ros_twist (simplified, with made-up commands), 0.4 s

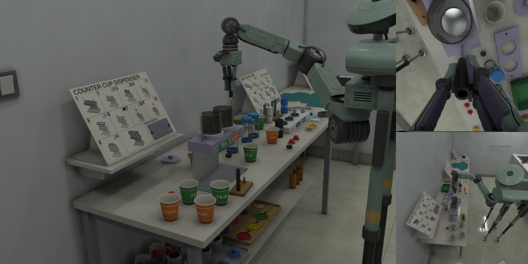R 717 -61 369, 0 0 -100, 94 -35 0, 13. Base. Camera -48 1406 682, 52 -80 -29, -85 -53 -4

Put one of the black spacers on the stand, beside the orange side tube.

twist: {linear: {x: 0.000, y: 0.000, z: -0.023}, angular: {x: 0.00, y: 0.00, z: 0.00}}
gripper: {position: 0.000}
cmd_vel: {linear: {x: 0.000, y: 0.000}, angular: {z: 0.000}}
